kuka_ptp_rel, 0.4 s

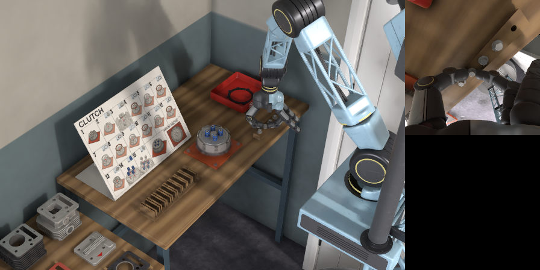R joints -10 34 -35 124 37 32 88, 561 -177 23, 0 0 -100, -78 -63 0, 13, tips 0 -20 158, 30 123 158, 0 16 160, -30 122 160. Torso joints 487. Base. Camera -359 1367 1486, 47 -60 -65, -78 -63 1

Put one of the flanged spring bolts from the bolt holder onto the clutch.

PTP_REL {A1 -0.09, A2 -0.10, A3 -0.11, A4 0.00, A5 -0.10, A6 0.09, A7 0.08}
GRIP(0.0)
SET_thumb({thumb_x 0.0, thumb_y 0.7, thumb_z -1.1})
SET_index({index_x 0.0, index_y -10.1, index_z 8.9})
SET_middle({middle_x 0.0, middle_y -4.2, middle_z -2.1})
SET_ring({ring_x 0.0, ring_y -10.2, ring_z 8.1})
